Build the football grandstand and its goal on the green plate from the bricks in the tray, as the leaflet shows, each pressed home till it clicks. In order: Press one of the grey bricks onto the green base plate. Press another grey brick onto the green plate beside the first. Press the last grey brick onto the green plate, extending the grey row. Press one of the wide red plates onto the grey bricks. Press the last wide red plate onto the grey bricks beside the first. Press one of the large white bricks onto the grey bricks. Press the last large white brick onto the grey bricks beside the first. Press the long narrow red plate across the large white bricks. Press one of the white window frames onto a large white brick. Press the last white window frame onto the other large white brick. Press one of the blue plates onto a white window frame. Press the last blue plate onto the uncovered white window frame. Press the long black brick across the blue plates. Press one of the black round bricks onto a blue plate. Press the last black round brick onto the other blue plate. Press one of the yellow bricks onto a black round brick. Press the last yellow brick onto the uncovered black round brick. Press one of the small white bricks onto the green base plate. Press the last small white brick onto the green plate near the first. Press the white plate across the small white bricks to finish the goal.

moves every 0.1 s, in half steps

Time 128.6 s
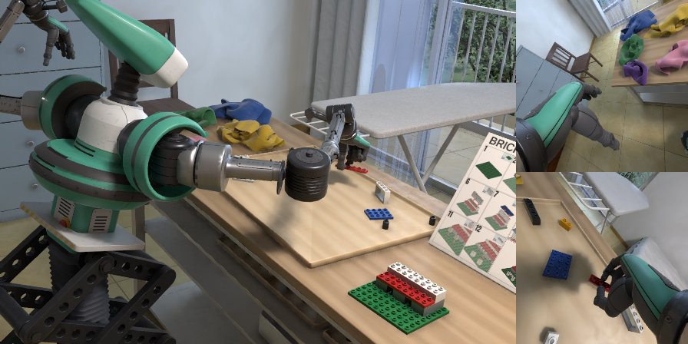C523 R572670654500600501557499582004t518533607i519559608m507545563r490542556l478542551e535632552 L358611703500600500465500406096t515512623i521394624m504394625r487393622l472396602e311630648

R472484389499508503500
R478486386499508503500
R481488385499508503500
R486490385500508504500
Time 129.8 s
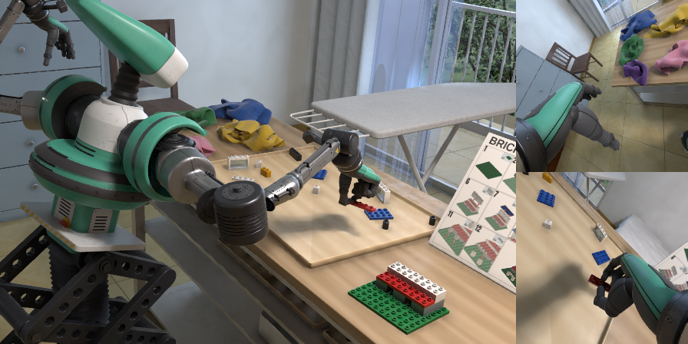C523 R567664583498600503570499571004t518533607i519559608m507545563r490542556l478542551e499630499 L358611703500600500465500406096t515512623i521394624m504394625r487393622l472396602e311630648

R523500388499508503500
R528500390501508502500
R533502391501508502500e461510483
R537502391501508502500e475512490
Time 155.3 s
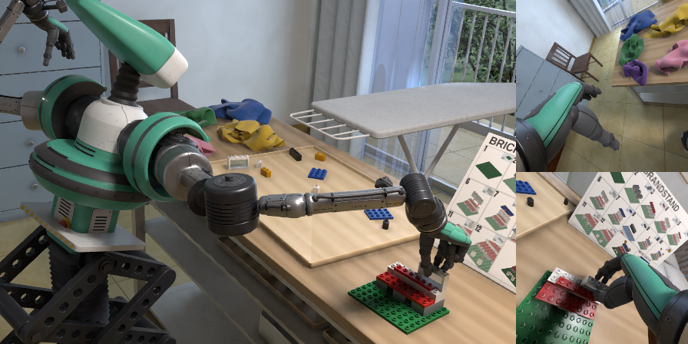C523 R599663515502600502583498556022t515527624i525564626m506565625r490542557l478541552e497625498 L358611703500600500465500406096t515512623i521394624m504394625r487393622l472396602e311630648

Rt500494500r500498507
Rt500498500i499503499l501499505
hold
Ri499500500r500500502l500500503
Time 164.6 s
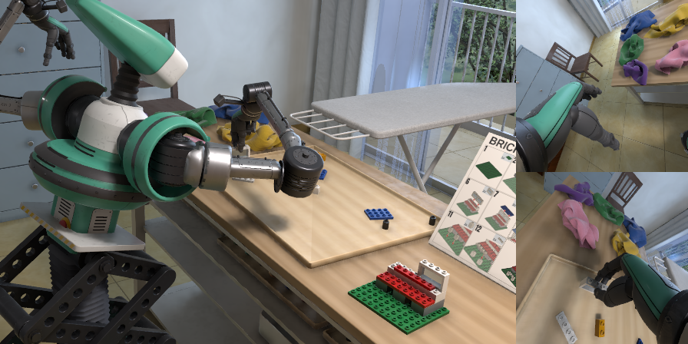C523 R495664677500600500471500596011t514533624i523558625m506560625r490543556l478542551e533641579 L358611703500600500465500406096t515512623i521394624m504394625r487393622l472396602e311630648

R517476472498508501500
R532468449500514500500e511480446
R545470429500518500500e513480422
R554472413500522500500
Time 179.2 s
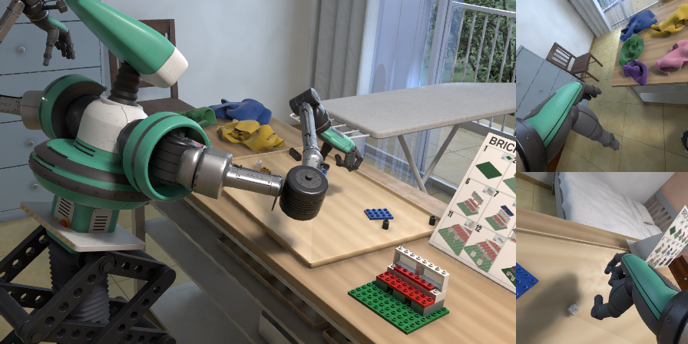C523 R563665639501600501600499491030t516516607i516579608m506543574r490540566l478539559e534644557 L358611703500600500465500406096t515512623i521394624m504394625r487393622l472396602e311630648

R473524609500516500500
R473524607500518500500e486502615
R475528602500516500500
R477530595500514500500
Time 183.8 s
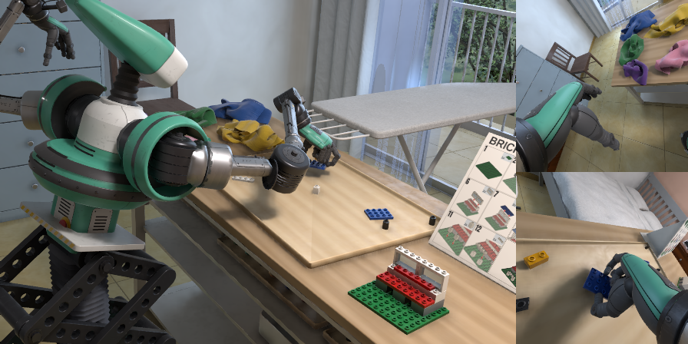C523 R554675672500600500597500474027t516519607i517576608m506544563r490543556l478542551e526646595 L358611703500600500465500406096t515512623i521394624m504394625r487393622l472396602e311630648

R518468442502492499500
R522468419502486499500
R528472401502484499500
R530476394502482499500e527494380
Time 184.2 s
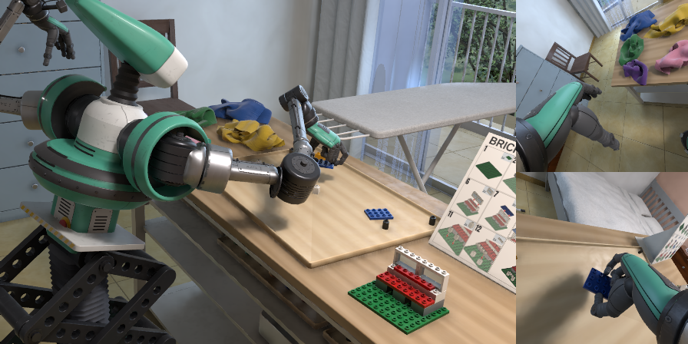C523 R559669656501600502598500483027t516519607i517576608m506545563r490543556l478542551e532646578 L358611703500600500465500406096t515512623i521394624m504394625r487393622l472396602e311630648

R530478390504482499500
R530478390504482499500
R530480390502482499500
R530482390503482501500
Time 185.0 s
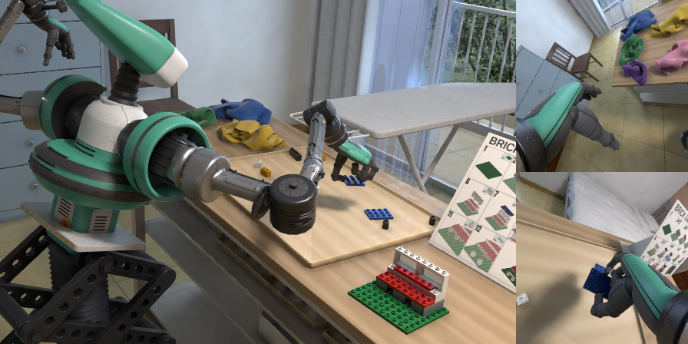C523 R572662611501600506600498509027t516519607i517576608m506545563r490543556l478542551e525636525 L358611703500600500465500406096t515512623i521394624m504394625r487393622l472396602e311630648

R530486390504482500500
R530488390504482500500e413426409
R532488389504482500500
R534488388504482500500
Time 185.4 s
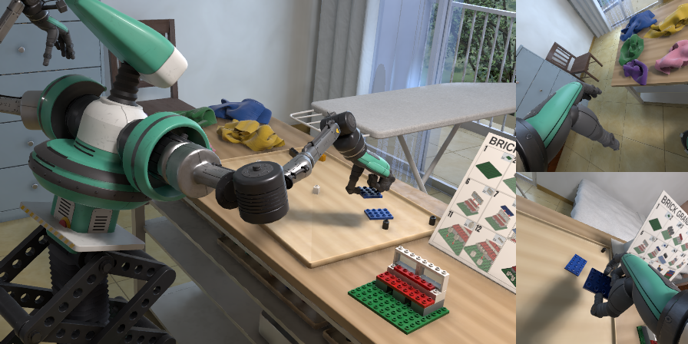C523 R578659588500600509597498522027t516519607i517576608m506545563r490543556l478542551e508621506 L358611703500600500465500406096t515512623i521394624m504394625r487393622l472396602e311630648

R532490389504482500500
R532490389504482500500
R532492389503482501500
R532494389503482501500
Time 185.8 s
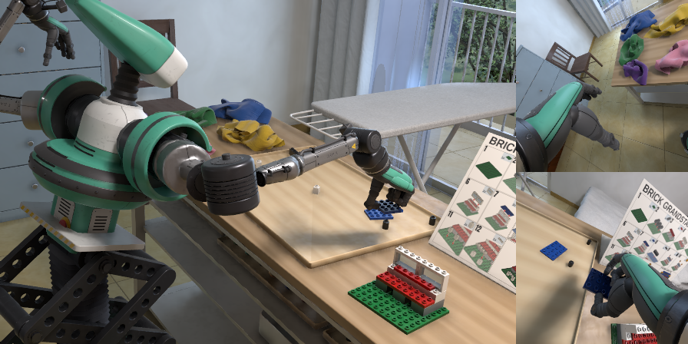C523 R585657564498599512594498535027t516519607i517576608m506545563r490543556l478542551e495615499 L358611703500600500465500406096t515512623i521394624m504394625r487393622l472396602e311630648

R533494391504482500500
R532496389504482500500
R532498389503480501500
R533500391503480501500
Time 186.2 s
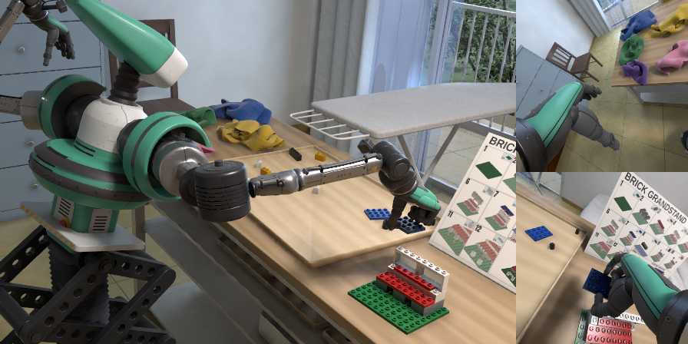C523 R591656541496599515588497547027t516519607i517576608m506545563r490543556l478542551e493618497 L358611703500600500465500406096t515512623i521394624m504394625r487393622l472396602e311630648

R533504395502482499500
R530506400502484499500
R525510415500486500500
R520514435501488502500
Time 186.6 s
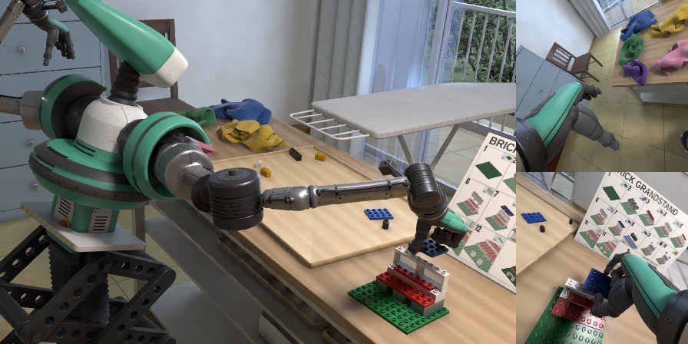C523 R597658521494599516582496557027t516519607i517576608m506545563r490543556l478542551e500623500 L358611703500600500465500406096t515512623i521394624m504394625r487393622l472396602e311630648

R512514459500492500500
R507514478
R503508490
hold
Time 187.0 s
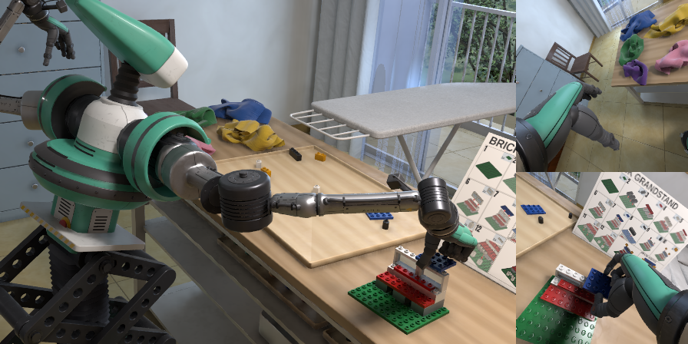C523 R599660515493598516580496560027t516519607i517576608m506545563r490543556l478542551e503624502 L358611703500600500465500406096t515512623i521394624m504394625r487393622l472396602e311630648

hold
hold
R499502498502500506500
R499504498504500509500
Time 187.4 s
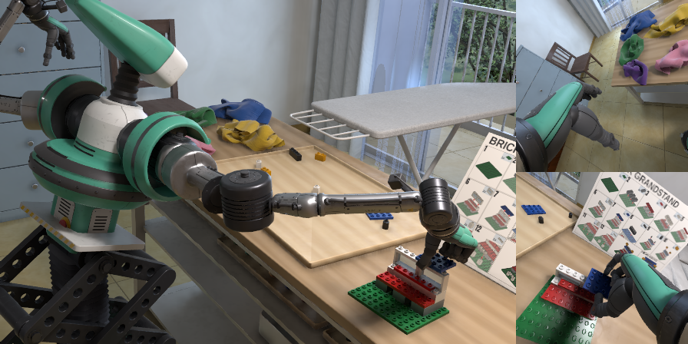C523 R599661514490598517580498560027t516519607i517576608m506545563r490543556l478542551e504624502 L358611703500600500465500406096t515512623i521394624m504394625r487393622l472396602e311630648

R501506502
R501506502
R498506501
R499506498502498499500
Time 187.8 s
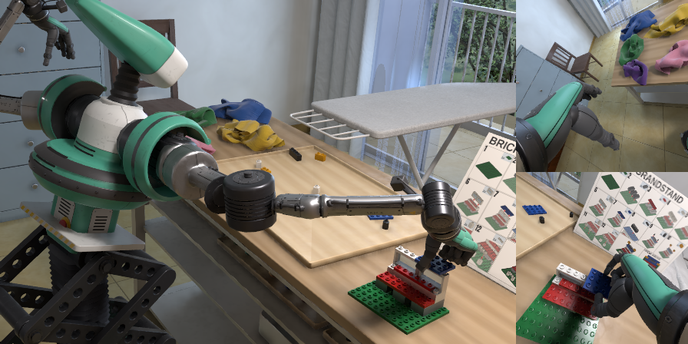C523 R599662515489598517580499560027t516519607i517576608m506545563r490543556l478542551e505625503 L358611703500600500465500406096t515512623i521394624m504394625r487393622l472396602e311630648

R500508500
R500508500
R500504500
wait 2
Rt500505499i501494498
Rt500502500i500498500
Rt500499500i500501500
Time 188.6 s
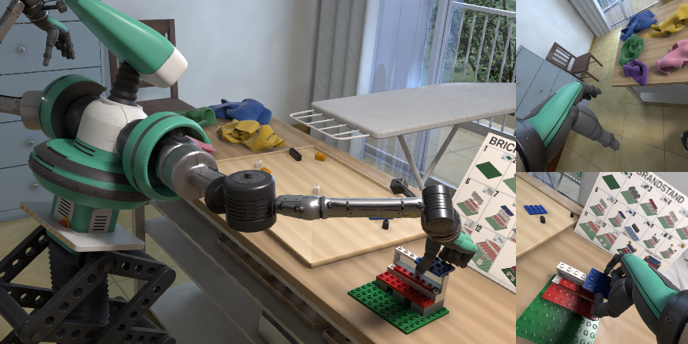C523 R599663515489598518580498560027t516519607i517576608m506545563r490543556l478542551e505625503 L358611703500600500465500406096t515512623i521394624m504394625r487393622l472396602e311630648

Rt499499500
Rt499498501i500503500
hold
hold
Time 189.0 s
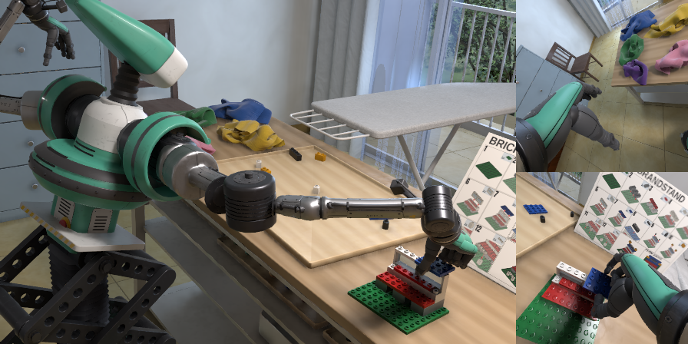C523 R599663515489598518580498560030t515517607i517579608m506545563r490543556l478542551e505625503 L358611703500600500465500406096t515512623i521394624m504394625r487393622l472396602e311630648

Rt501499500
Rm500500501r500499501l500500501
R500498500t500499500m500499505r500498504l500498504
R500496500m500500506l500499503
R500492500i499500500m500500506r500498506l501498505
R500490500m500500506r500500504l500500503
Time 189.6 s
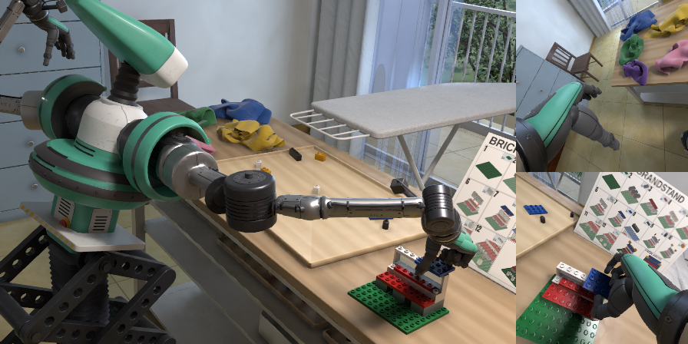C523 R599663515489598518580498560031t516516607i516579608m506544569r490541560l478540555e505625503 L358611703500600500465500406096t515512623i521394624m504394625r487393622l472396602e311630648

R500488500r500500504l500500503
R500486500r500500502l500500502
Rm500500501r500500502
Rm500500501r500500502l501500501
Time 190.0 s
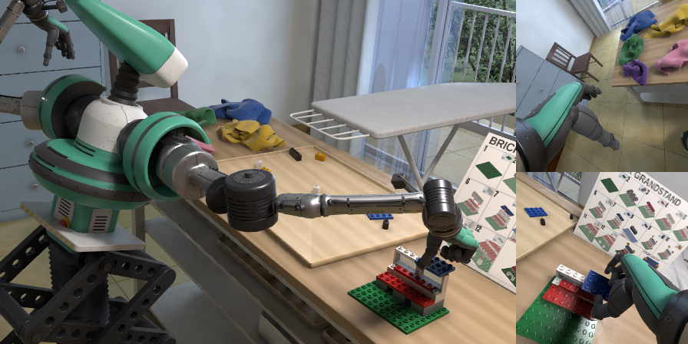C523 R599660514489598518580498560031t516516607i516579608m506544574r490541564l478540558e506625504 L358611703500600500465500406096t515512623i521394624m504394625r487393622l472396602e311630648

Rl501500501
Rr500499501
Rt500502499i500497500l500499501
Rt501507499i501491500
Rt501511499i501488500
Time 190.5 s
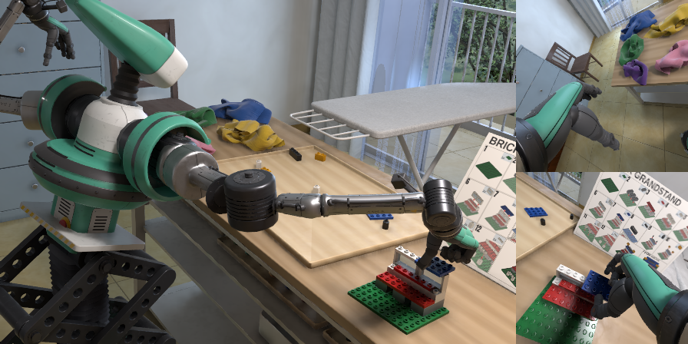C523 R599660514489598518580498560027t516518607i516575608m506544574r490540566l479539560e506625504 L358611703500600500465500406096t515512623i521394624m504394625r487393622l472396602e311630648

Rt502511500i502488500
Rt501508500i501488500
Ri501492500
Rt500503500i500495500
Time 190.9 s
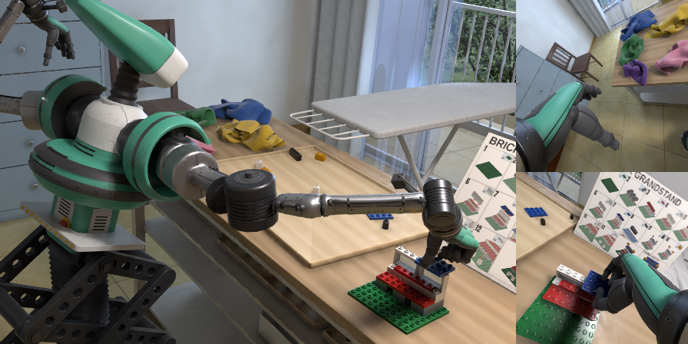C523 R599660515489598518580498560008t517530607i518561608m506544574r490540566l478539560e506625504 L358611703500600500465500406096t515512623i521394624m504394625r487393622l472396602e311630648

Rt500506500i500497500
Rt500503499i500498499
Rt501504497i502491496m500500498r500501498l501501498
Rt500501500i500499500m500500501r500501500l501500500
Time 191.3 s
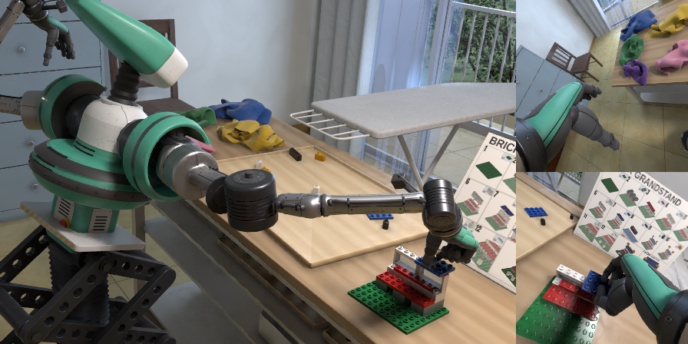C523 R599660515489598518580498560001t518534606i519556607m506544574r490540566l479539559e506625504 L358611703500600500465500406096t515512623i521394624m504394625r487393622l472396602e311630648

Rt500499500i500499500m500500501
R498498501497500499500t501507498i501496498m500500499r500500499l500500499
R498498501490502495500t500501501i500501501m500501500r500499500l500500501
R499498503480502488500t500502500i500499500m500500499l499500500
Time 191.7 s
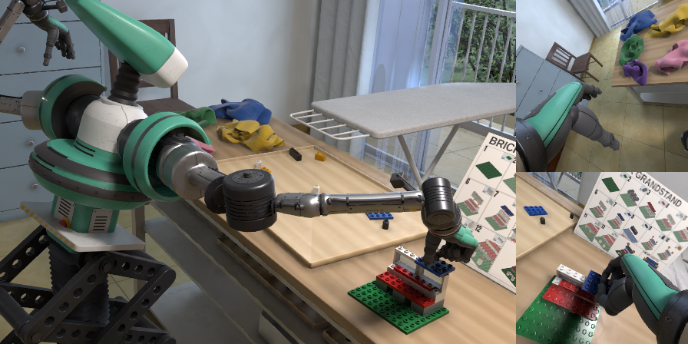C523 R599660515490598515580499560000t518538605i520553606m506544573r490540565l479539559e504624503 L358611703500600500465500406096t515512623i521394624m504394625r487393622l472396602e311630648

R499498503477500485500t499498502i499504502m500500501r500500501l500500501
R497500503477500485500
R498504501486500491500
R500510500494500496500
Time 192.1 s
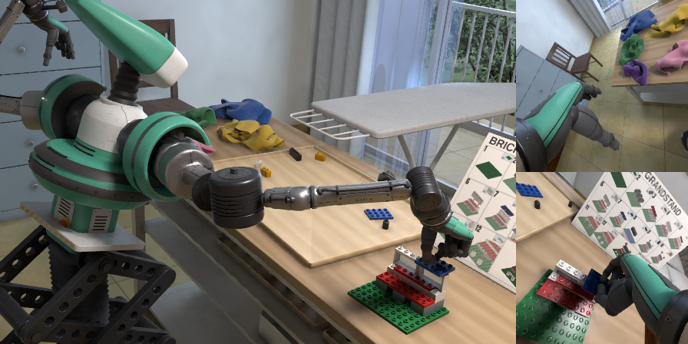C523 R599661514499600500580500560000t518537607i519557608m506544574r490540566l479539560e499622499 L358611703500600500465500406096t515512623i521394624m504394625r487393622l472396602e311630648

R502512499
R500512500
R500514500
R500520500i499501501
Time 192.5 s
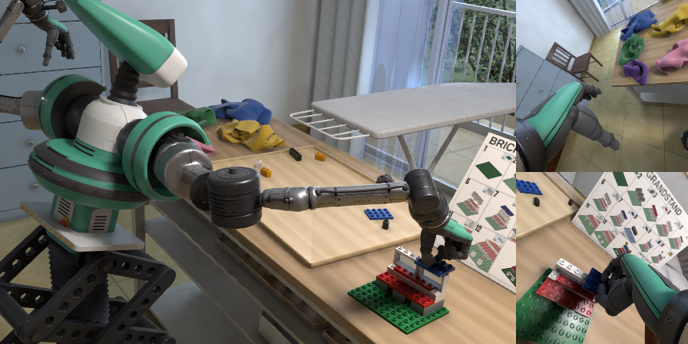C523 R599662514500600500580500560000t518537606i519557607m506544574r490540566l479539560e498622499 L358611703500600500465500406096t515512623i521394624m504394625r487393622l472396602e311630648

R500522500
R500522500
hold
Rt500497502
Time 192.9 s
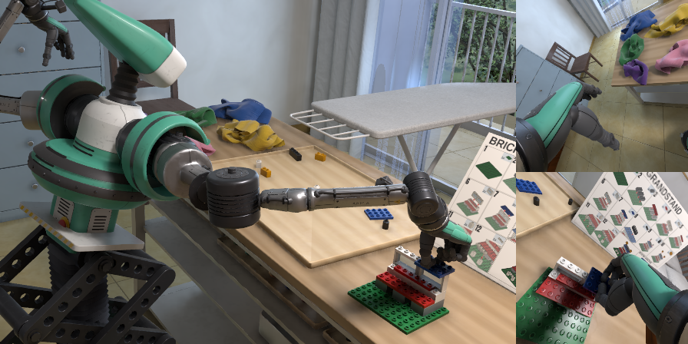C523 R599663514501600500580499560000t518538604i518557608m506544574r490540566l479539560e498622499 L358611703500600500465500406096t515512623i521394624m504394625r487393622l472396602e311630648

R503504501t500500501i500498499m500500499r500500499l500500499
R503490501t501502500i501495498m500500497r500500497l500500497
R501486502t500504499i501494497l501500497
Rt500498502i500502501m500500501r500500501l500500501
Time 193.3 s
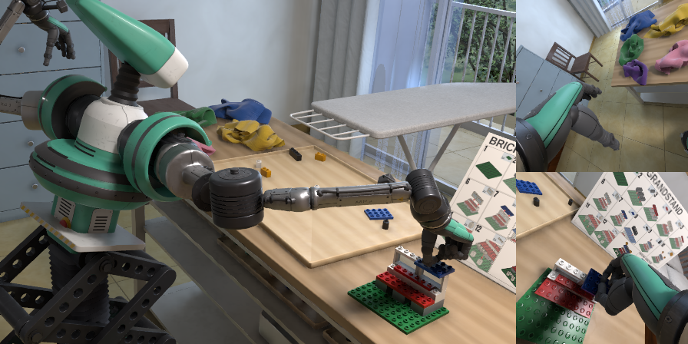C523 R599662514500600500580500560000t518540604i519553606m506544572r490540563l479539557e499622499 L358611703500600500465500406096t515512623i521394624m504394625r487393622l472396602e311630648

Ri499504502l500500502
hold
Rm500500501l500500501
hold
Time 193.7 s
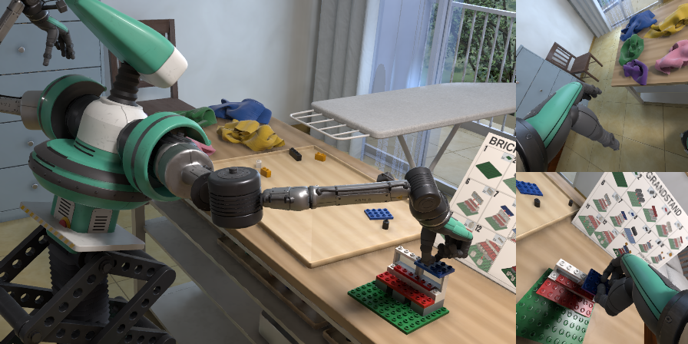C523 R599661514500600500580500560000t518537607i518557608m506544574r490540566l479539559e499622499 L358611703500600500465500406096t515512623i521394624m504394625r487393622l472396602e311630648

R500498500t500496500i500504500
R500494500t500491500i499509500
R500490500t499487501i498514500
R500482504500498500500t499484501i498516500
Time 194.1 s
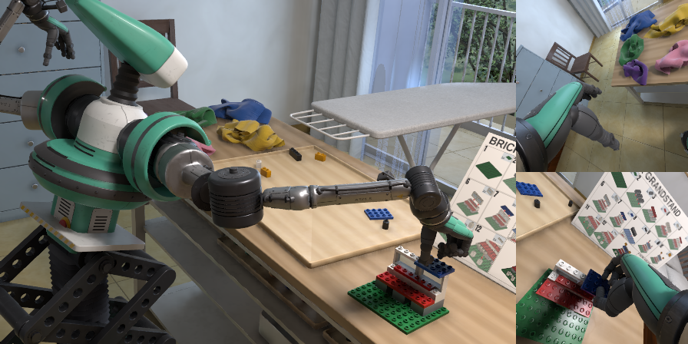C523 R599660514500600500580500560012t518528607i518566608m506544574r490540566l478539560e499622499 L358611703500600500465500406096t515512623i521394624m504394625r487393622l472396602e311630648

R503476514500496500500t497488501i498512500
R507476536500488500500t499492500i499507500
R512482560500480500500t499497500
R516492582500474500500
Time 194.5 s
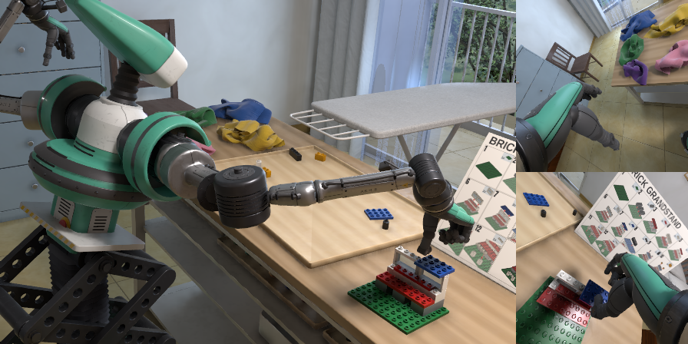C523 R600655522500600500575500566030t516516608i516578608m506544574r490540566l478539560e503622502 L358611703500600500465500406096t515512623i521394624m504394625r487393622l472396602e311630648

R517498594500470500500
R514504602500466500500
R510508603500466500500
R506510605500466500500
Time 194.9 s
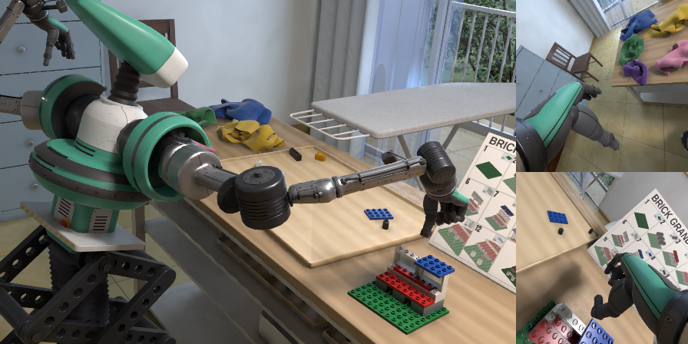C523 R604656542500600500557500582030t516516608i516578608m506544574r490540566l478539560e512626509 L358611703500600500465500406096t515512623i521394624m504394625r487393622l472396602e311630648

R502512604500466500500
R497514604500466500500
R495518603502466499500
R490520602502466499500
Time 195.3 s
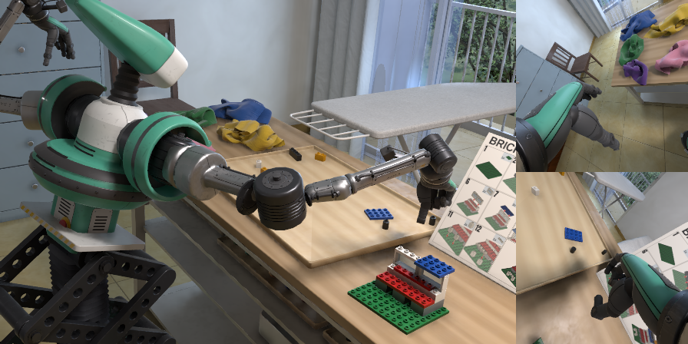C523 R603659564500600500535500594030t516516608i516578608m506544574r490540566l478539560e520630518 L358611703500600500465500406096t515512623i521394624m504394625r487393622l472396602e311630648

R486522602500466500500
R483524601500466500500
R481524600502466499500
R475528597502466499500
